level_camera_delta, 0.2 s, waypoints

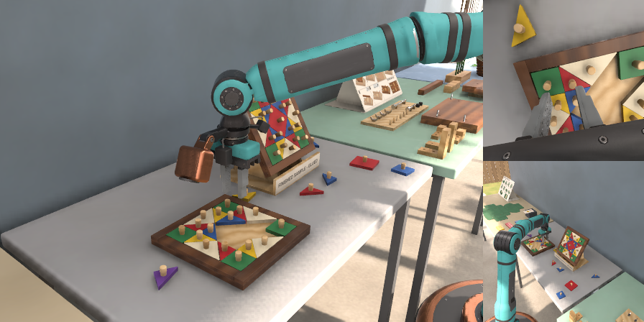R -13 446 892, 2 100 1, 79 0 -61, 34. Base. Camera 526, 0 39 92, 100 -1 0

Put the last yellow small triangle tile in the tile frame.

R513503555501503499500 B500500500
